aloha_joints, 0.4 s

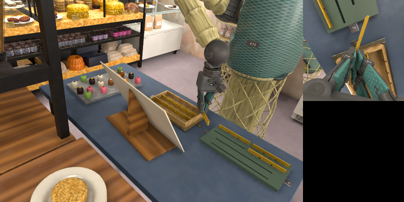R joints 117 20 51 106 -70 -57 25, 693 -1 83, 0 0 -100, 72 -70 0, 3. Torso joints 658. Camera 1456 272 586, -69 -48 -54, -61 78 10
[2.048, 0.356, 0.883, 1.850, -1.219, -0.995, 0.433, 0.03, 0.658]

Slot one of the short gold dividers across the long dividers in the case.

[2.105, 0.440, 0.802, 1.921, -1.222, -0.959, 0.680, 0.00, 0.659]
